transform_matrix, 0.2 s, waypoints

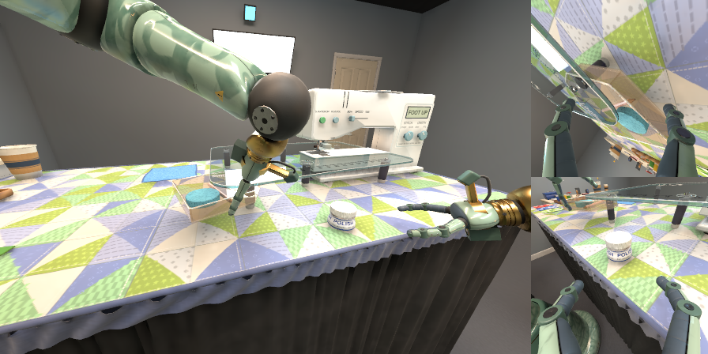R 464 -40 42, -3 93 -37, 100 3 0, 73, tips 0 -42 96, 0 42 96. L 355 225 87, 34 54 -77, -88 -12 -47, 83, tips 0 50 96, 0 -49 97. Camera 114 46 213, 82 46 -33, 49 -87 0
right matrix: -0.014 0.999 -0.032 0.464 0.373 0.035 0.927 -0.040 0.928 0.001 -0.374 0.042; gripper: 0.073; thumb: 0.000 -0.042 0.096; index: 0.000 0.042 0.096
left matrix: 0.344 -0.877 0.335 0.355 -0.831 -0.118 0.543 0.225 -0.437 -0.466 -0.770 0.087; gripper: 0.083; thumb: 0.000 0.050 0.096; index: 0.000 -0.049 0.097

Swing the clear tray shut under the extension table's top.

right matrix: -0.014 0.999 -0.032 0.464 0.374 0.035 0.927 -0.041 0.927 0.001 -0.374 0.042; gripper: 0.072
left matrix: 0.357 -0.872 0.334 0.357 -0.832 -0.134 0.539 0.229 -0.426 -0.470 -0.773 0.082; index: 0.000 -0.048 0.097
